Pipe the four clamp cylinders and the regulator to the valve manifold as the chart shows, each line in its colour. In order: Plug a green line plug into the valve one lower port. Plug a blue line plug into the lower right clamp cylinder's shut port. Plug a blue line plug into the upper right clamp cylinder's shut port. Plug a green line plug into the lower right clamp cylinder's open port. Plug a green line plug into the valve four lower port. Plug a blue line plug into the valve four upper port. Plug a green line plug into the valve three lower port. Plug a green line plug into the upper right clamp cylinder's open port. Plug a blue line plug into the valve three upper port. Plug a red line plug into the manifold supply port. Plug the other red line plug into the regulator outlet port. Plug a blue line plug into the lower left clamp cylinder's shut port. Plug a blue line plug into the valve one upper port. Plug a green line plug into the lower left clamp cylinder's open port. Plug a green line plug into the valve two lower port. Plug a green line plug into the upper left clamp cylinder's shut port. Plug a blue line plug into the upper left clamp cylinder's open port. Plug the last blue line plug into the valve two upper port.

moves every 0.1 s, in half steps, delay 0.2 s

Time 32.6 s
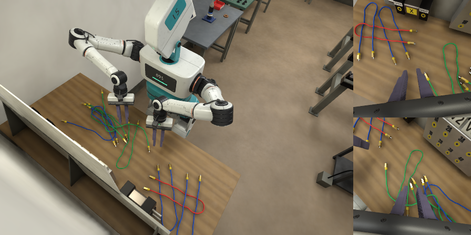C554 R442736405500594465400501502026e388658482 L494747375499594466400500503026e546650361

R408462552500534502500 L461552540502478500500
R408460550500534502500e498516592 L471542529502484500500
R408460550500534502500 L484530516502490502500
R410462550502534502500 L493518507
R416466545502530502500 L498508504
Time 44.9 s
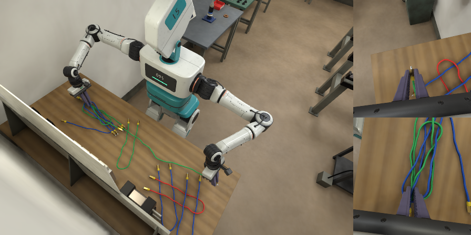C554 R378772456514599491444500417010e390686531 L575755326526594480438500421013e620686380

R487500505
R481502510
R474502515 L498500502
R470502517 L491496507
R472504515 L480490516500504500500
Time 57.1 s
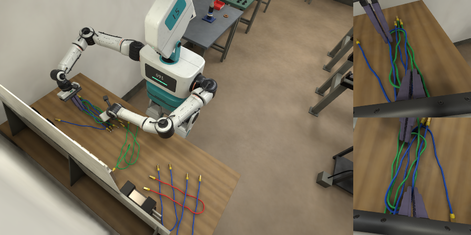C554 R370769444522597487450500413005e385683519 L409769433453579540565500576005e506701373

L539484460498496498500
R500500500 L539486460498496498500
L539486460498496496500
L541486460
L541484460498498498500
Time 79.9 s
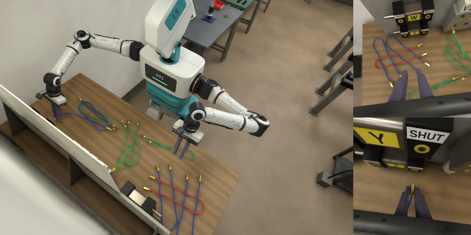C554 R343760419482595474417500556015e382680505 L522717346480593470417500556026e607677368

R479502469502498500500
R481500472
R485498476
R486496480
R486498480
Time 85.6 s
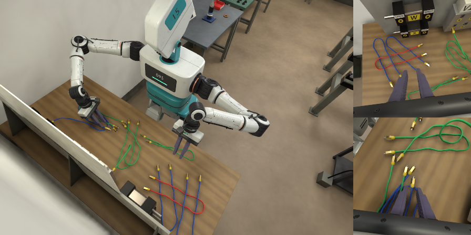C554 R411763413529595491470500405025e382680492 L522717346480593470417500556026e607676368

R533534490501502506500
R519530494
R506522497
R500516500500500500503
R498508500
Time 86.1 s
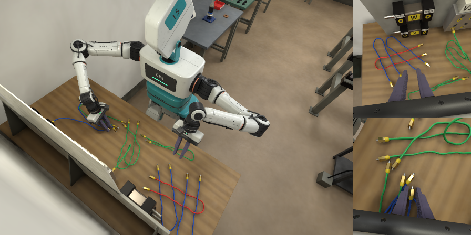C554 R419772410525597492469500405022e382682483 L522717346480593470417500556026e607676368

R496502502
R492500503
R487502505
R485502504
R487500505
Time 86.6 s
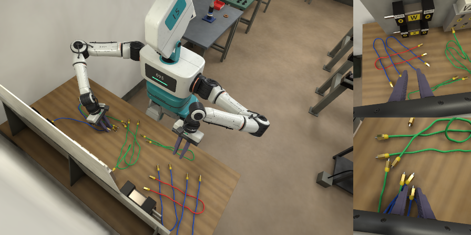C554 R418773411525597492469500405025e382683484 L522717346480593470417500556026e607676368

hold
hold
hold
hold
R496500498500508500500
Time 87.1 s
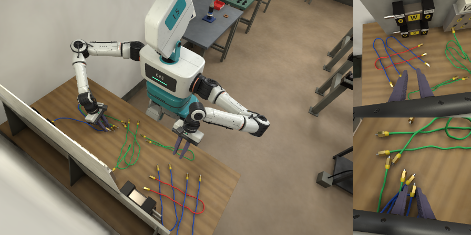C554 R416773411525597492469500405025e382683485 L522717346480593470417500556026e607676368

R494502497500516500475e499494506
R496502498500512500500
R498500500
R500500500500502500500
R500500500
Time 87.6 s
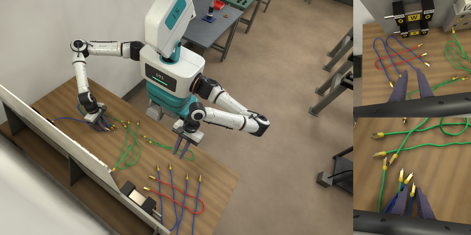C554 R415773411524597490462500408015e382682486 L522717346480593470417500556026e607676368

hold
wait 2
R500490500
R500478500
R500462500
R496448502500502500500
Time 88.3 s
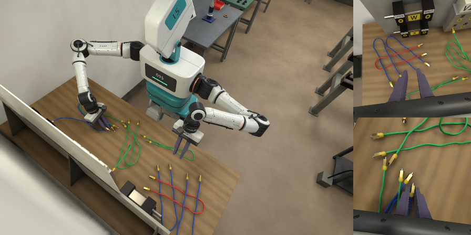C554 R415773411524597490461500408014e382682486 L522717346480593470417500556026e607676368

R486436502500510500500
R473434505500520498500
R453440507498534496500
R435448509498548496500e502486555
R422456511496560496500e504492557
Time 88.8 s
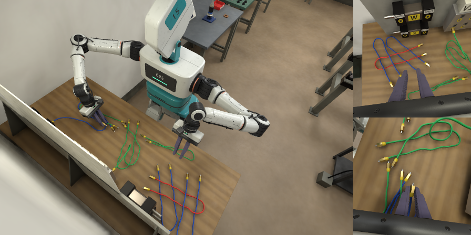C554 R411756411523596486451500413014e382677495 L522717346480593470417500556026e607676368

R414460514496566498500e505500559
R408462516496568498500e508498555
R406462515496568498500
R406462515494568499500
R404462515494568499500
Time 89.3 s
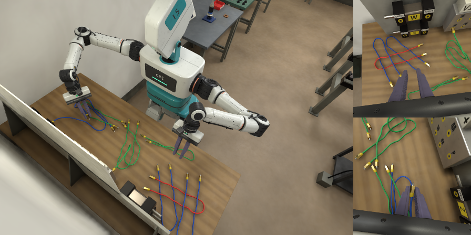C554 R388744415514595471410500456014e383676510 L522717346480593470417500556026e607677368

R404462515494568499500
R405462517496568502500
R407466518496566504500
R412468514496562504500
R423478507496550502500
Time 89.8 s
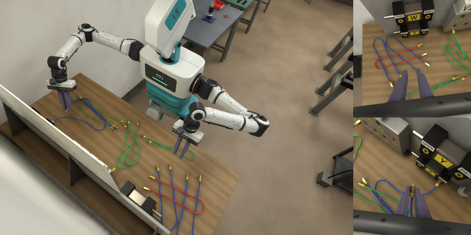C554 R361734420493593463402500520014e385676517 L522717346480593470417500556026e607677368

R438488499498538502500e498484484
R457498493498524502500
R473502487500512504500
R485506488500504502500
R493504491
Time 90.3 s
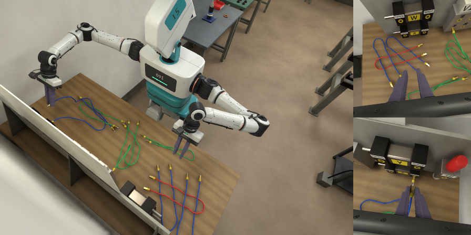C554 R344730420479592466416500554014e384674513 L522717346480593470417500556026e607676368

hold
hold
hold
R495500491
R490500481
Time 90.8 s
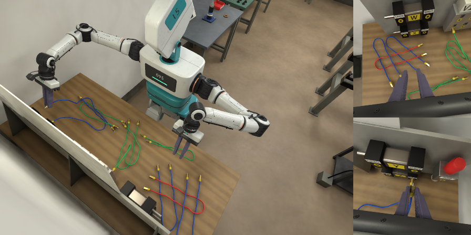C554 R343730418478591466416500555014e384674512 L522717346480593470417500556026e607676368

R485502472502502500500
R482500468
R483498472
R485498476
R484496478
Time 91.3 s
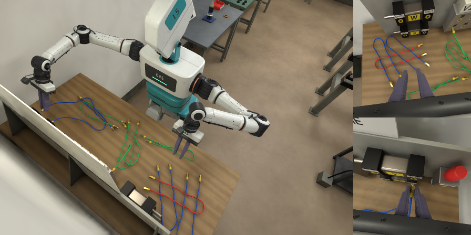C554 R339731412478592467417500555014e383672504 L522717346480593470417500556026e607676368

R488496479
R486496480
R486496480
R488496483
hold
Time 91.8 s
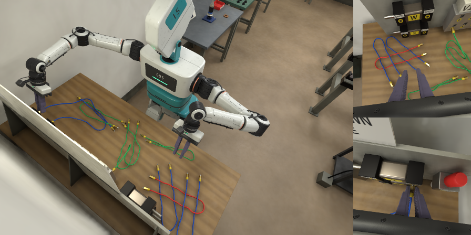C554 R337730409479593468417500555013e383671498 L522717347480593470417500556026e607676368

R497498494
R500500498
R500502500496500502500
hold
R500500498
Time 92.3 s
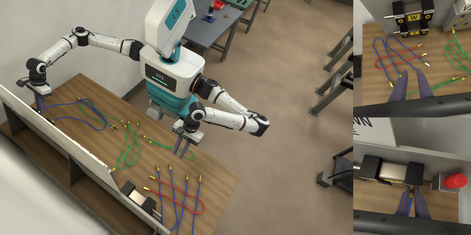C554 R336731408478592468417499556013e383671498 L522717346480593470417500556026e607676368

hold
R500500498500500500513
hold
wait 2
R502500502
R505496507
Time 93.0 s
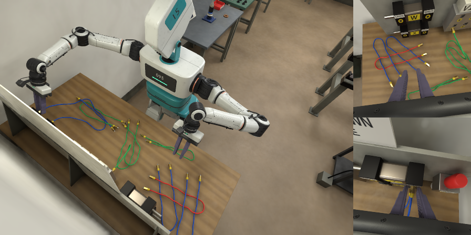C554 R337730408478592467417500556026e383671499 L522717346480593470417500556026e607676368

R508488515
R517476526
R526468535500498500500
R540464539500492500500
R554466536500486498500e509496547
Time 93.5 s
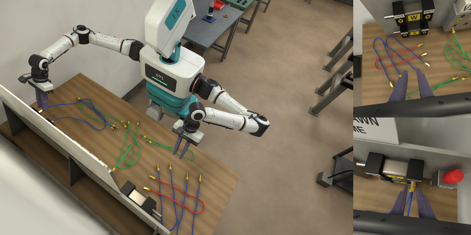C554 R340726414478592467417500555026e383671505 L522717346480593470417500556026e607676368

R572474524502474498500
R589484512504464498500
R600496501504454496500
R607502496504448496500
R609512494504446498500
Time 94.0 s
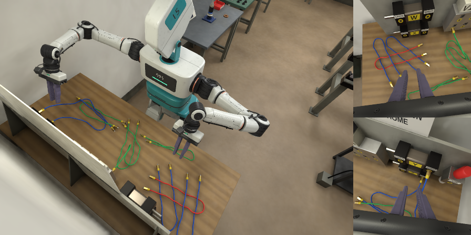C554 R361720419488592463405499530026e385672516 L522717346480593470417500556026e607676368

R607522494504446498500
R601536493504450496500
R595548495504452498500e497502490
R589560496504456498500e497500492
R583566497502460498500
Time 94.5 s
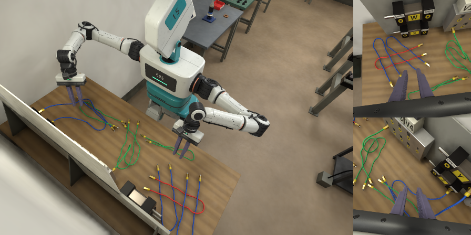C554 R387726418504594465401500486026e385674516 L522717346480593470417500556026e607676368

R579574497502462500500
R573578498502464500500
R568578500502466500500
R563576499502468500500
R551566498500474500500
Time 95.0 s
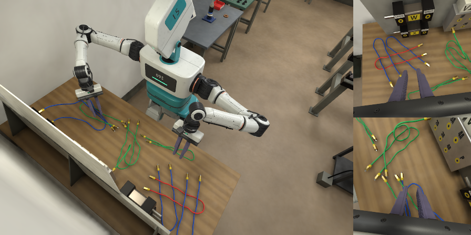C554 R411748417516595472414500448026e383676509 L522717346480593470417500556026e607677368

R536554500500482500500e497506472
R520538500500490500500
R508522499
R502510500
hold
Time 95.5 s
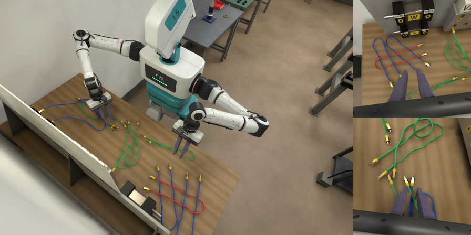C554 R420761417520595476423500436026e382678502 L522717346480593470417500556026e607677368

hold
hold
R505510494500498498500
R512520487500496498500
R516534480498496500500
R519540474498496500500
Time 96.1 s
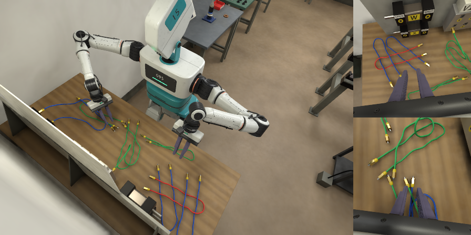C554 R421763416521595476424500435026e382678501 L522717346480593470417500556026e607677368

R514538481
R507532491
R502524496498500500500
R502524500498500500474
hold
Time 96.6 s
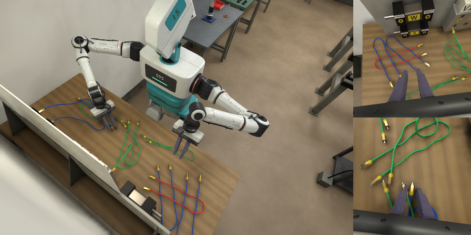C554 R424771412522594475425500433026e381681493 L522717347480593470417500556026e607677368

hold
R498526504502500500500
R501526508
hold
hold
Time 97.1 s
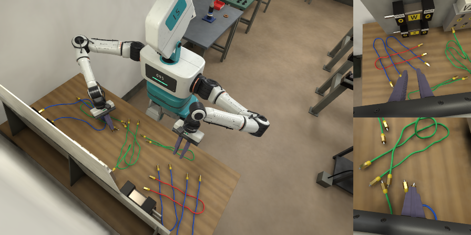C554 R424771411522594474426499433000e381682493 L522717347480593470417500556026e607677368

hold
hold
R501526510504500498526
hold
hold
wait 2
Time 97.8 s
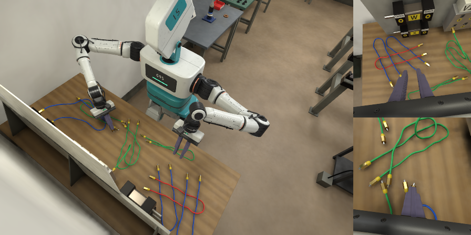C554 R424771411522594474426499433015e381682494 L522717347480593470417500556026e607677368

R498498496500500500500
hold
hold
hold
hold
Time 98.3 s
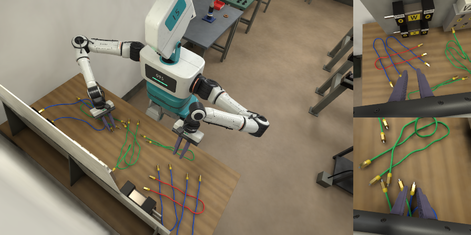C554 R423771411522594474426499433026e381682494 L522717346480593470417500556026e607677368

R500492500
R500482500
R500468502500496502500
R502460504500492500500
R503458506500482500500
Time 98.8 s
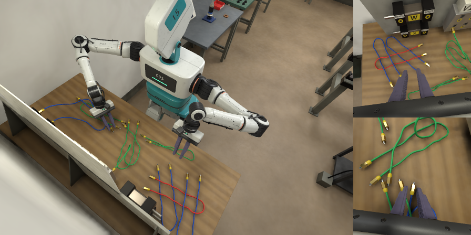C554 R423769411522594474425499433026e381681494 L522717346480593470417500556026e607677368

R503464512502470500500
R502480518502458500500
R504494519502452502500
R504508517502456502500
R503512512502466500500e499502488
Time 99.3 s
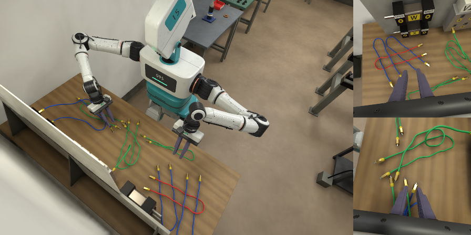C554 R424760414527594481446499416026e382679496 L522717346480593470417500556026e607677368

R501514510502480500500e501496488
R500512504500490500500e501498492
Re500502496
hold
hold
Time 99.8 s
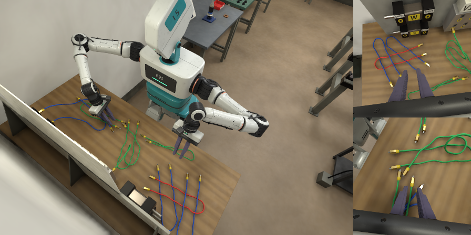C554 R424762417530595489467499406026e382679493 L522717346480593470417500556026e607677368

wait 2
R508508499500500502500
R517518496502502504500
R525530493502502504500
R529536491502502504500
R521536494
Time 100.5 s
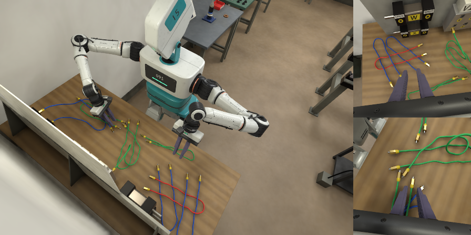C554 R427765416528595489466499406026e382680490 L522717346480593470417500556026e607677368

R510530497500502502500
R502522498
R500514500
hold
hold
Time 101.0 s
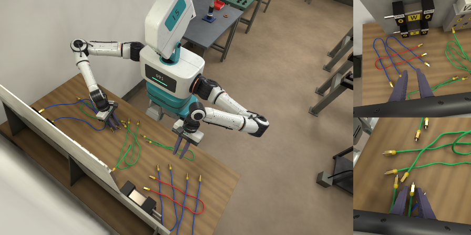C554 R431773415526596490465499406026e382682485 L522717346480593470417500556026e607677368

R500500500500500500474
hold
hold
hold
hold
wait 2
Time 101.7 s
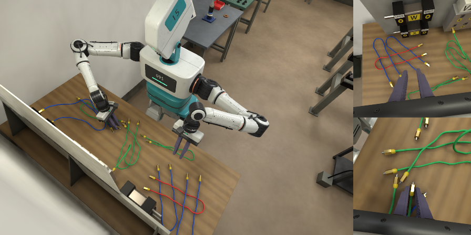C554 R431774415526596490465499406015e382682485 L522717346480593470417500556026e607677368

hold
R500490500
R500476500
R500458500
R498442498500504500500
R486428496500512498500
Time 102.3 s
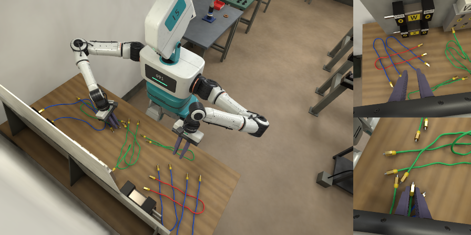C554 R430769415526596489465499406015e382680487 L522717346480593470417500556026e607677368

R474420497500522498500e503468530
R457418493500538498500
R441420489500554498500
R429422488498562498500
R423424487498566500500
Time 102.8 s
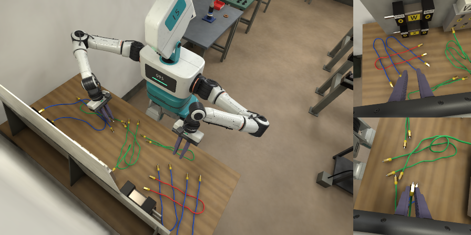C554 R421747413523595482439499421015e382673497 L522717346480593470417500556026e607677368

R421422487498570500500
R421424489498570500500e507478523
R419428489498568500500e508474515
R417434488498570500500e507476507
R417448488498570500500e506478501
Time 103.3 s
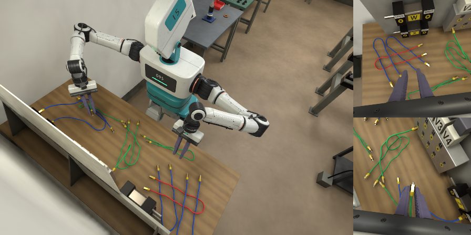C554 R399726410508595469403499474015e384668505 L522717346480593470417500556026e607677368

R419464491498570502500
R420484493498568502500
R424502493498564502500
R436522495498552502500
R454540495498540504500
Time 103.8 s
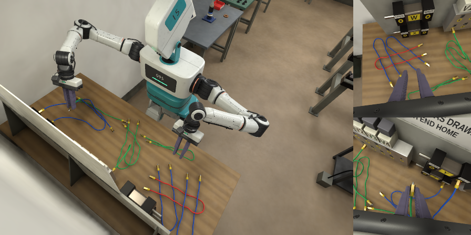C554 R377718408487594469408500538015e385664503 L522717346480593470417500556026e607677368

R472560497498524502500
R486576498500510500500
R494584497e494518495
R498586498
R500586498
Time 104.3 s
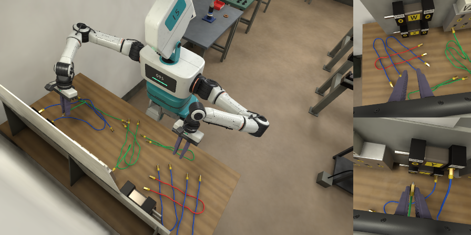C554 R370733407480594472418499557015e384667501 L522717346480593470417500556026e607677368

R498586500
R496576496
R495562489
R491544487
R491528487
